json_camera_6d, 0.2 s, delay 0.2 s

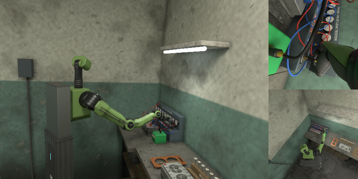R 358 337 1594, 75 63 -17, 31 -11 94, 1, tips 18 35 106, 18 57 109, 6 45 63, -10 43 56. Base. Camera 1513, 5 -99 -16
{"arm": {"position": [0.358, 0.337, 1.594], "rotation": [-0.581, 0.765, 0.278, 0.309, -0.109, 0.945], "gripper": 0.001, "thumb": [0.018, 0.035, 0.106], "index": [0.018, 0.057, 0.109], "middle": [0.006, 0.045, 0.063], "ring": [-0.010, 0.043, 0.056]}, "base": [0.000, 0.000, 0.000]}

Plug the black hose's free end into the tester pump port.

{"arm": {"position": [0.359, 0.332, 1.593], "rotation": [-0.582, 0.764, 0.278, 0.310, -0.108, 0.945], "gripper": 0.000, "thumb": [0.022, 0.060, 0.088], "index": [0.024, 0.032, 0.089], "middle": [0.006, 0.045, 0.063], "ring": [-0.010, 0.043, 0.056]}, "base": [0.000, 0.000, 0.000]}
